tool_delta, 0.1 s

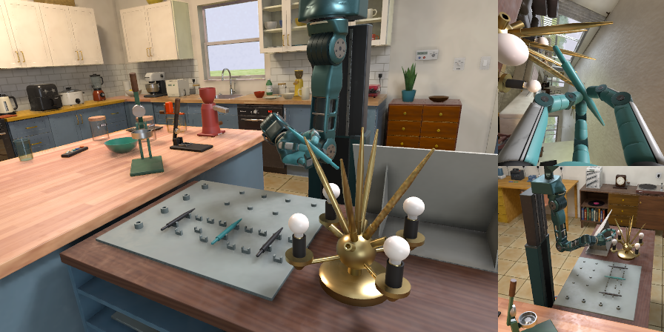R 131 212 748, 20 -23 -95, -30 -94 16, 5, tips 0 -6 148, 16 9 153, -6 4 148. Base. Camera 481, -2 31 95, 100 6 0

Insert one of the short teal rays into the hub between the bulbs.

R519495513500517481525t500522483i459476463m528484473 B500500500
